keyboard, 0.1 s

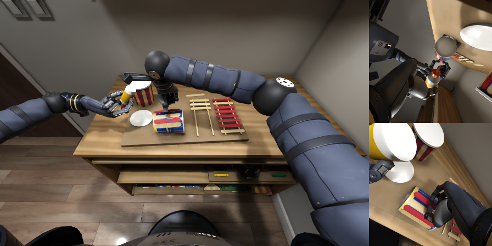R -70 401 397, 12 95 -30, -6 31 95, 5, tips 18 33 106, 19 60 108, 7 45 62, -10 43 56, -22 42 51. L -216 329 399, 77 -15 62, -63 -38 68, 29, tips 15 -23 125, 24 -67 125, 6 -69 126, -10 -43 55, -22 -42 50. Base. Head 1 50. Camera 521, 0 77 64, 100 0 0

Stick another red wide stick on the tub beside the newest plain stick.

R> f3 s1 x5 L> x15
